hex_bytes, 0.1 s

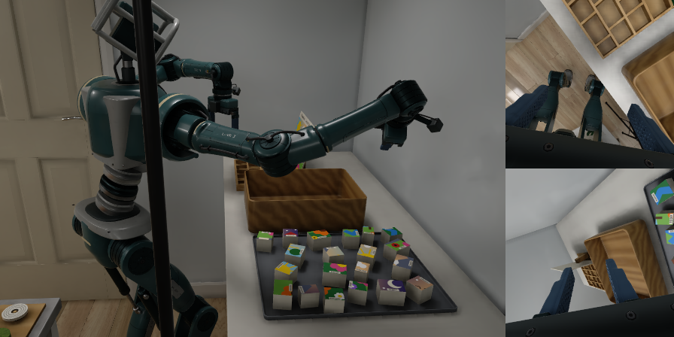R 347 300 1034, 8 63 77, -14 77 -62, 45. L -100 398 1414, 0 100 0, 70 0 -71, 110. Base. Camera 630, 0 35 94, 100 -1 0

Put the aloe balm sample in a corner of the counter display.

8099487E16FA84E8219F5800800800800800800000800800800
